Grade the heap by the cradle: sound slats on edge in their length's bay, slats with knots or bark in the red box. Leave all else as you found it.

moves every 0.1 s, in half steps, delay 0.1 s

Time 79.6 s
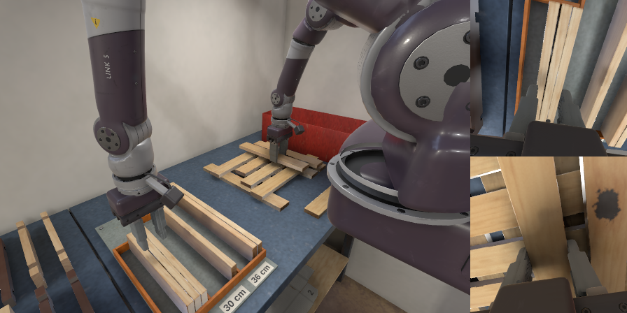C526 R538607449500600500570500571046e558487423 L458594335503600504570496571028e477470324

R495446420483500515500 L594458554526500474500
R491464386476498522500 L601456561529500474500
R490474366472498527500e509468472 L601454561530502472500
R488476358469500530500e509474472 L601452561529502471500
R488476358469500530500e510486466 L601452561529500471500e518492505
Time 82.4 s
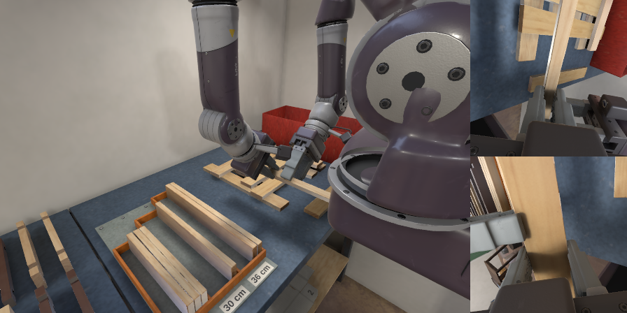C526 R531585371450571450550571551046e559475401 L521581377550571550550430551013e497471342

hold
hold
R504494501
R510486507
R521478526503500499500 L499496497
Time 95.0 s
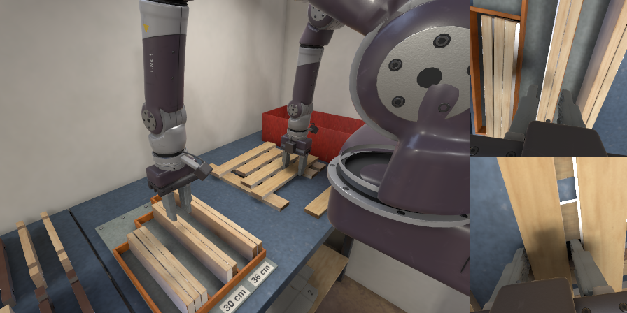C526 R550615436500600500428500569054e559488424 L465595355500600501570499571028e484471339

hold
hold
hold
R503498499
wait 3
R502500501500500500460
R502500501500500500460
R501498498500500500460
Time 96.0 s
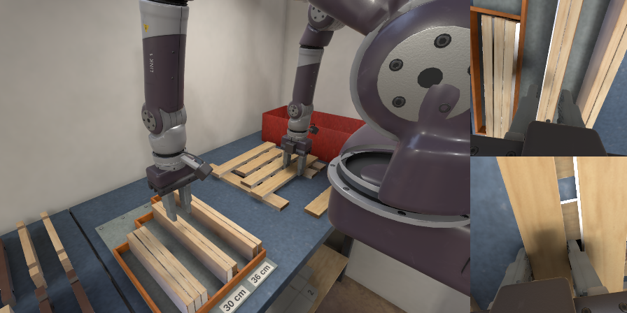C526 R550615436500600500428500569046e559489424 L465595355500600501570499571028e484471339

R501498498500500500490
R501490498500500500490
R501476498500500500490
R501454496500502500500 L507496500504500498500
R501434491498504499500 L519490503506500494500
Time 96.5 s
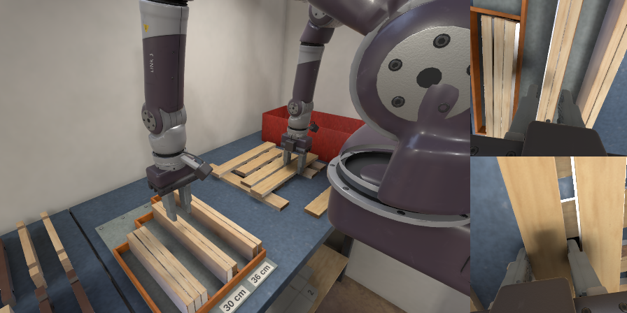C526 R550612436500600500428500570046e559487423 L465595355500600501570499571028e484471339

R498430477493514496500 L536480507509500489500
R494446455488530490500 L552472512515500484500
R488466437483542486500 L560466518521500478500
R486478426479548489500 L566464519524500478500
R484482422476550489500 L568462521525502476500
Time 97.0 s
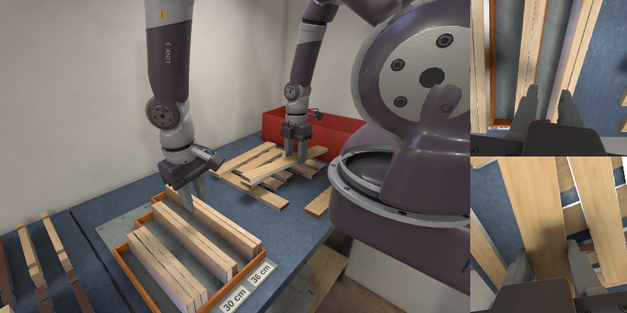C526 R548599426506599491447511584046e559475417 L477589358513598513569481570028e487467336

R485482421475552491500 L571460520525502476500
R482480421473552494500 L570460522525500476500
R481480420472552496500 L571460520525500476500
R481480420472552499500 L571458520524500475500
R479480422471552500500 L569458519524500475500
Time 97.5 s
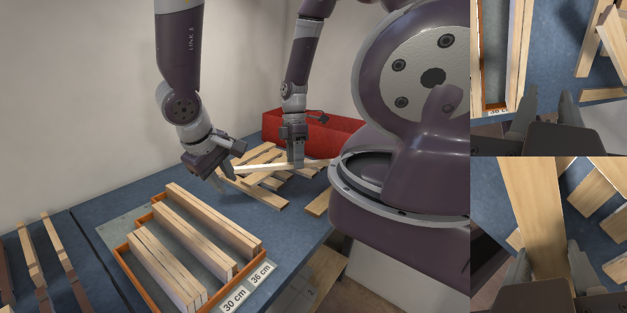C526 R543594406504594467490533594046e556473412 L494579364532589533563454563028e492462331

R477480423472552503500 L569460519523500477500
R477480423472552506500 L569462519524500478500
R476480424473552509500 L563472520520502480500
R476478424473554511500 L553490521515500484500
R474478426474552514500 L543508521509500489500
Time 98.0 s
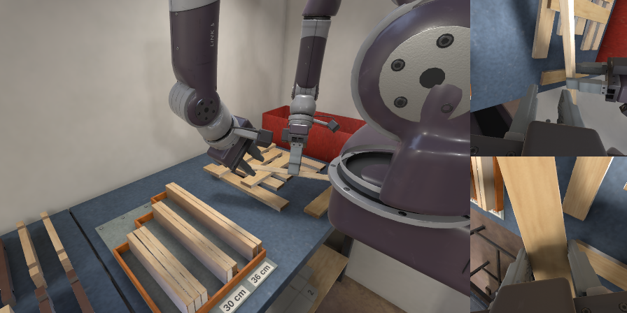C526 R537589387481584449530554579046e556472409 L511571369547574548552433552028e496460330

R475478429476552515500 L535522523
R477480440478546515500e495514482 L530528524
R484486456485536512500e489514488 L525530521
R491492473492522509500e492512490 L518526519e502516516
R497496486 L516522515e501520524
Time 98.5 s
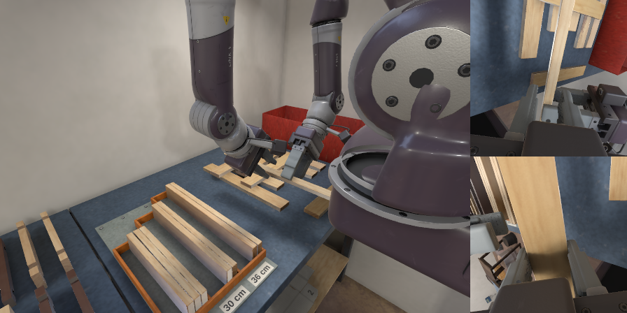C526 R531585372452572449550569552046e556474404 L519577375550571550550430551028e497467336

L516516513e500516522
L512512508e500512514
L508506503e501508506
Le502502501
hold
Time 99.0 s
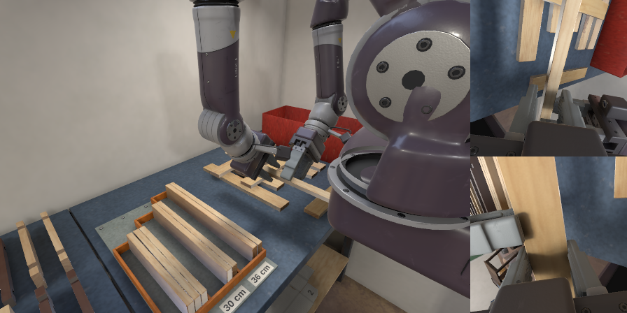C526 R531585371450571450550571551046e555475404 L521581377550571550550430551028e498471341

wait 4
L503500499
hold
hold
hold
L502498501500500500472
hold
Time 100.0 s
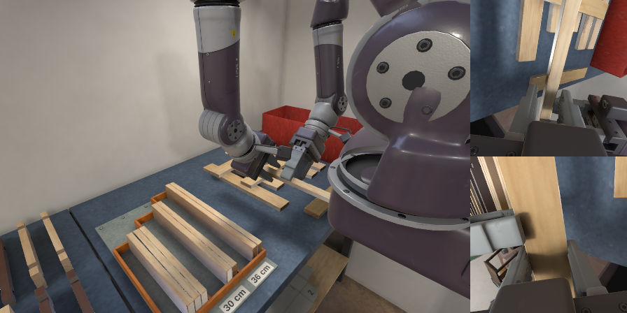C526 R531585371451571450550570551046e555475404 L521581377549571550550430551028e498471341

hold
hold
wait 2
R501498498500500500517
hold
hold
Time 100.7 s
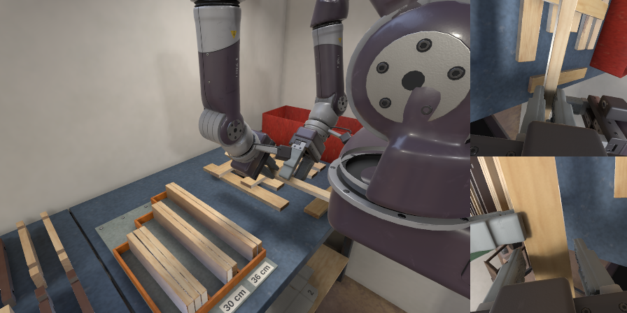C526 R531585371451571450550570551063e555475404 L521581378549571550550430551013e498471341

R503498499
R506494502
R510488507
R518480517500498500500 L501496496
R525472531504492498500 L494494494
R529476543506482494500 L479494491497500505500
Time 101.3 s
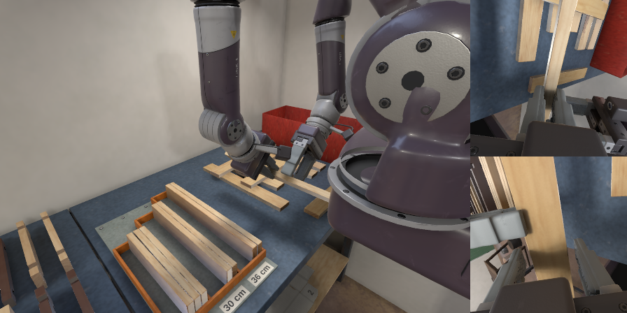C526 R532583373451571450550570551063e558473405 L521581378549571550550430551013e498471341

R530492553511470490500 L457496486487500513500
R526508562518458488500 L430502483479500522500
R521518566520452487500 L404510482469500530500
R520524568523450487500 L388516484464500536500
R519526570527450489500 L383520485462500540500
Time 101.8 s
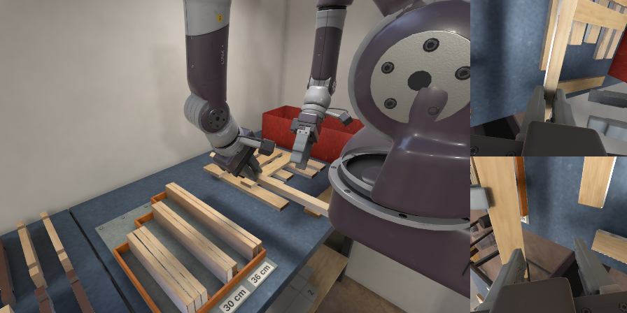C526 R539581387471580447537561570063e563467411 L507581374539583539559445559013e496466338

R518524571527450491500 L386520485461500541500
R519522570526450493500 L387520486462500540500
R519522570527450496500 L400522489467498536500
R518522571527450499500 L417528491475498531500
R514522574528450501500 L444530494483500522500
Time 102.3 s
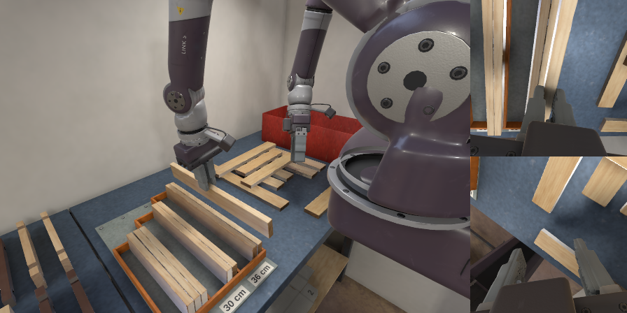C526 R544588405498591459504541591063e560469413 L478587371510599509570487570013e493467344

R514522574527448503500 L473524497491500513500
R514522574526448505500 L492518497
R513522575526448508500
R511522574527448510500
R509520573526448512500
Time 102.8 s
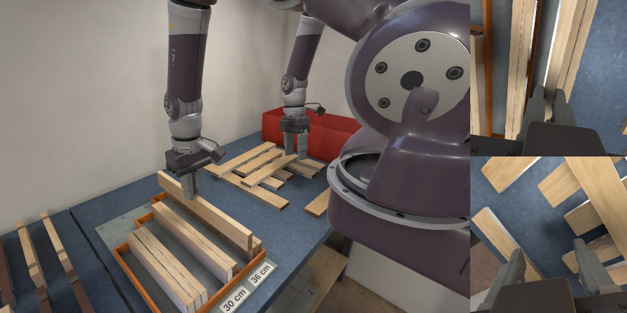C526 R547594425507598481461520590063e560472416 L471593370499600501571500571013e491472348

R507522567521454511500
R505530554517462511500
R505534537512472508500
R504530519508484505500
R503522507
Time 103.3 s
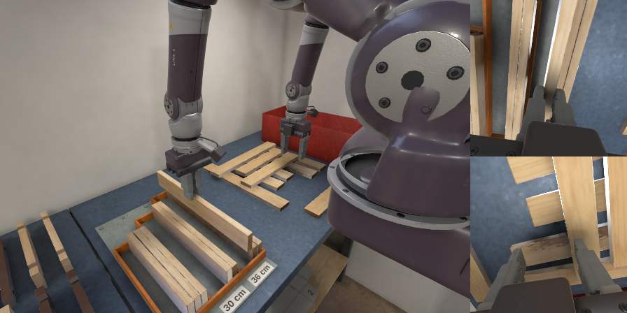C526 R549601440501600499430502571063e563478422 L471593370499600501571500571013e491472348

R500510500 L501498498
hold
hold
hold
R491498503500500500490 L500506500501500498500
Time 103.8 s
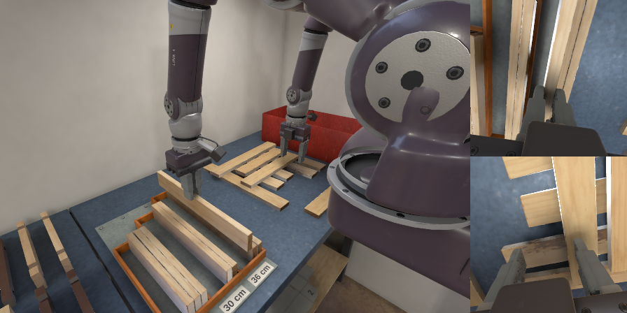C526 R549604441500600500428500569063e562480423 L471593370499600501571500571013e491472348

R477498509 L500518500
R461498515 L500534500
R449498519 L500542500
R457498515 L501538498
R469496511 L503526499
